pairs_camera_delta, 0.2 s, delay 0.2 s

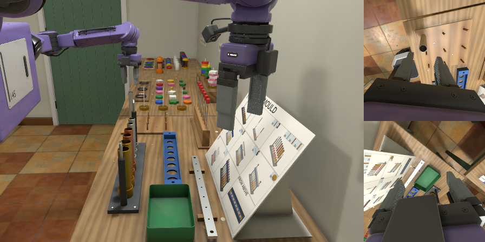R 105 -12 516, -2 94 35, -64 26 -72, 94. L -232 -179 1318, -2 94 34, 95 12 -27, 46. Base. Camera 498, 2 -93 -35

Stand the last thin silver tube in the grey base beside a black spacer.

R: position x=+0 y=+0 z=+0 | L: position x=-2 y=+21 z=+18 rotation rx=+1.0 ry=+0.8 rz=+0.4
